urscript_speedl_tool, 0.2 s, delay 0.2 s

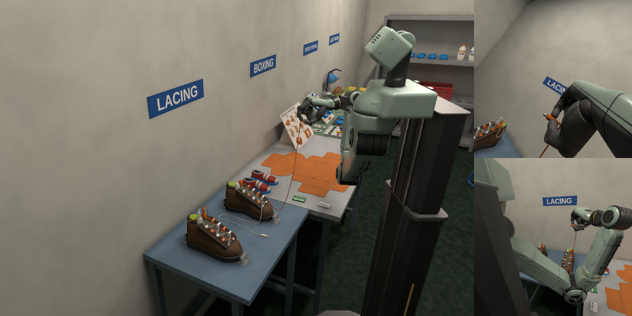R 277 493 1414, -66 74 -13, -75 -66 -4, 0, tips 23 44 128, 25 67 131, 8 54 76, -14 52 67. Base. Camera 1002, -1 43 90, 100 1 0

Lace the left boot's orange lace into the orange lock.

speedl(in_tool([0.083, 0.220, -0.065, -0.11, 0.10, 0.00]), a=5)
rq_move(255)
set_thumb([0.000, 0.000, 0.000])
set_index([0.000, 0.000, 0.000])
set_middle([0.000, 0.000, 0.000])
set_ring([0.000, 0.000, 0.000])
set_base([0.000, 0.000, 0.00])
